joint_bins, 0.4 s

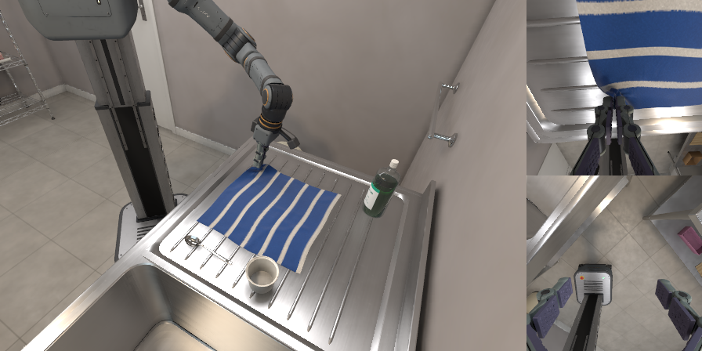R joints 57 0 59 0 -116 0, 642 -215 246, 0 0 -100, 0 -100 0, 106. L joints 0 47 88 56 -94 42, 399 431 44, -11 -15 -98, 68 -73 4, 3. Torso joints 874. Camera 1059 226 601, -71 24 -67, 28 96 5

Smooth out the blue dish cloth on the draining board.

128 128 129 128 128 128 255 146 124 125 114 120 126 16 128
